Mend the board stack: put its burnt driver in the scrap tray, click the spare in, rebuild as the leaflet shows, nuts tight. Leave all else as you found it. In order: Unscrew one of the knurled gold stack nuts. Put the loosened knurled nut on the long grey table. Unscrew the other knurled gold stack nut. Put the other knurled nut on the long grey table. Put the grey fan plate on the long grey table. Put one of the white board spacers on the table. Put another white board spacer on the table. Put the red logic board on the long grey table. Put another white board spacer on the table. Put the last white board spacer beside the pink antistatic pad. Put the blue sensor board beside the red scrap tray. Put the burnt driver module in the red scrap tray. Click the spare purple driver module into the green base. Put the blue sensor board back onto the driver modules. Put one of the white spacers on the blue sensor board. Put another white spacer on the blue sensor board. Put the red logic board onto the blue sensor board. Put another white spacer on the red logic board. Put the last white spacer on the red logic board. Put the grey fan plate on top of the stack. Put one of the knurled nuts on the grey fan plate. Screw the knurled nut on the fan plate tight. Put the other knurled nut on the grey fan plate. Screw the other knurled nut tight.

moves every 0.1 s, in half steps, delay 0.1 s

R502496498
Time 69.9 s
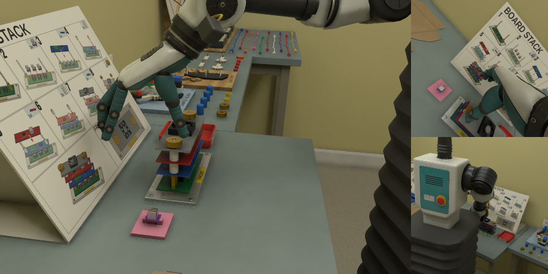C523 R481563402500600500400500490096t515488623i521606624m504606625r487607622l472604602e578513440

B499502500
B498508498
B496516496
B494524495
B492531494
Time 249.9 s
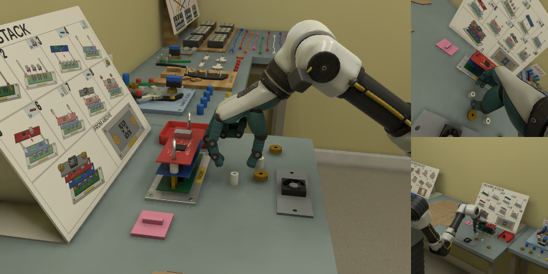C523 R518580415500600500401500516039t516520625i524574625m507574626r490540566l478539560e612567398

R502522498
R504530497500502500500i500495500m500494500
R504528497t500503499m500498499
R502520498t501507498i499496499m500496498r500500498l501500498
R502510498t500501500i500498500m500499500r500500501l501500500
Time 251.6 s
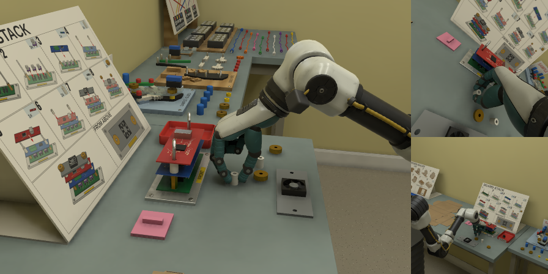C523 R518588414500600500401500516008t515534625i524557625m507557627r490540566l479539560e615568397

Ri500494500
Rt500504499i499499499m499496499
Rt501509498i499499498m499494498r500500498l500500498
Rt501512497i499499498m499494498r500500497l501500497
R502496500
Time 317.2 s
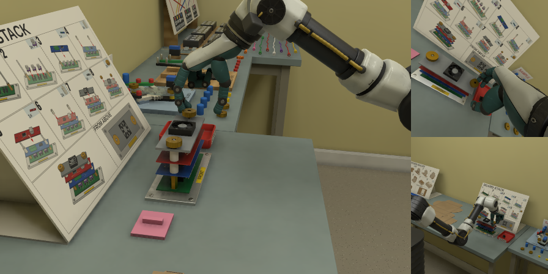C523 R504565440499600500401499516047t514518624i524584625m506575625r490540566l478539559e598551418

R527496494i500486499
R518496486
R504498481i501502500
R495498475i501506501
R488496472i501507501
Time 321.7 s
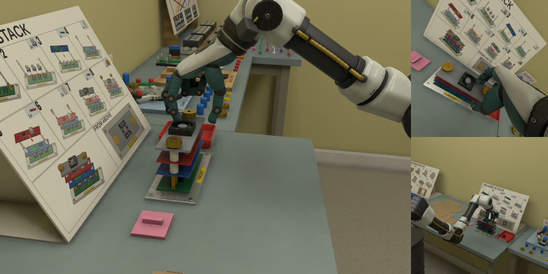C523 R500566430500600500401500516049t515518624i524577625m509586627r490540566l478539559e593552409

R508492521
R513496524m499494499
R515498521
R513498512
Rm499494499
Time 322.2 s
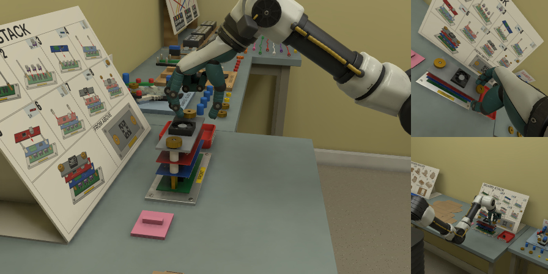C523 R501566435499600500401499516046t514517624i524576625m507581626r490540566l478539559e595551413

Ri499499500m499493499
Rm499492498
R507498503i499498499m499491498
R508498509i499497499m499490498
R509498514i499496499
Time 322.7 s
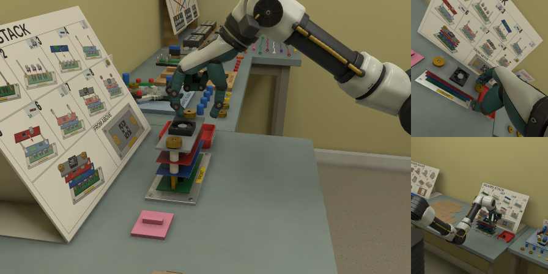C523 R501566435499600500401499516047t514517624i524579626m506580626r490540566l478539559e595551414

R511496516i499494500m500491498
R514496518i499492500
R515498515i498490500
R519498512i498488499m501503501
R526498507i499486498m501506501
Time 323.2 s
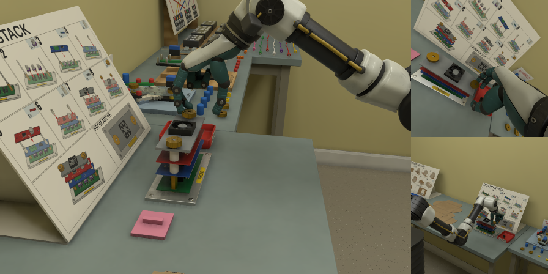C523 R503566440499600500401499516044t514517624i524583626m506570624r490540566l478539559e597551417

R531498502i500485498
R527498492
R518496486i500497500m500501501
R506498480i501505501
R495498475i501507501
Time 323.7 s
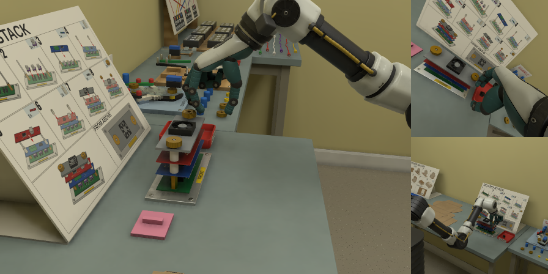C523 R509566440499600500401499516040t515518624i523568624m507576625r490540566l478539559e602554420

R488496472i501506501
R486496472i501508501
R488498474i501510502
R488500472i501512502
R488500470i502514502m502506501
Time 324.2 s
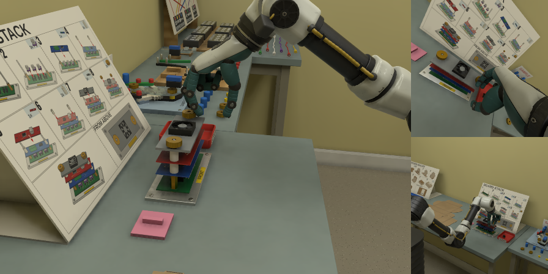C523 R507565436500600501401500517037t515518624i523568624m505571624r490540566l478539559e599554415

R487500474i502514501m502510502
R488502480i501504500m502513503
R485502485i499497499m502516504
R477502488i499494499m501519504
R473502497m501519504
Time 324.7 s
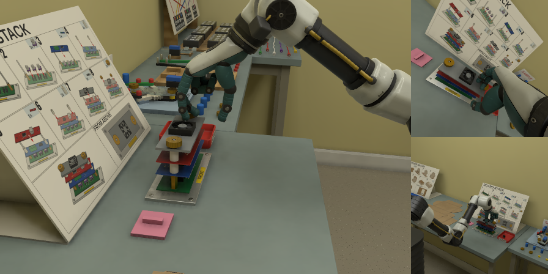C523 R504565430499600500401499516042t515518624i524581626m507568623r490540566l478539559e597554410

R476502503i500498500m500514502
R487496507m499498500
R501492514m499492499
R508492521m499491499
R513496524
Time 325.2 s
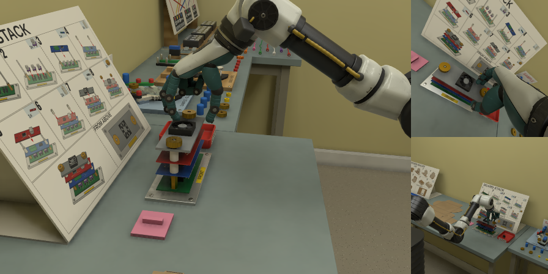C523 R499566431500600500401500516047t515518624i524576625m507582626r490540566l478539559e593551410

R515498523
R515498521m499496499
R512496520m499494499
R512496518i499497500m500493499
R512498518i498494500
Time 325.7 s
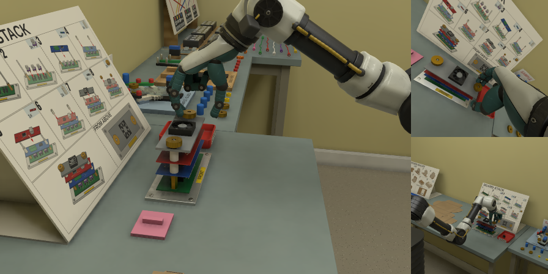C523 R502566437499600500401499515047t514517624i525581625m506579625r490540566l478539559e596551415

R513498516i498492500m500498500
R519498512i498489499m500501500
R526498509i498488499m500502500
R531498504i499486499
R527498492i500487499
